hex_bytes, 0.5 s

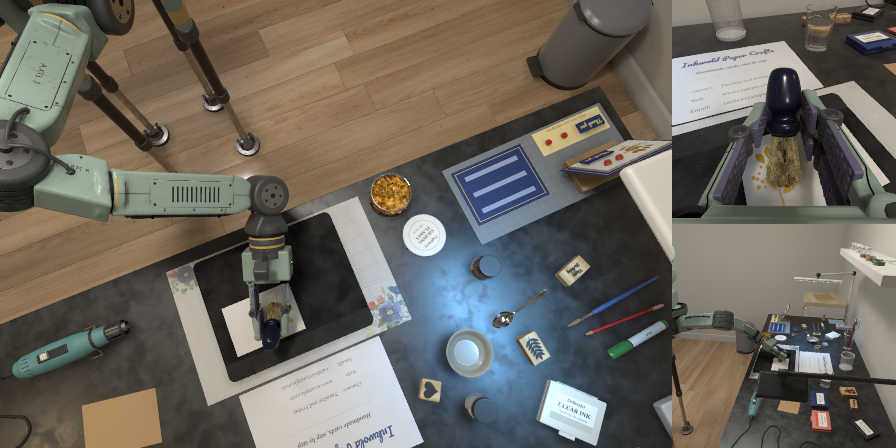R -127 817 4, 3 39 -92, -100 0 -3, 33. Base. Camera 886, -1 97 24, 100 1 0

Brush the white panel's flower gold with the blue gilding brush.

88A77C953800800800D10800800800
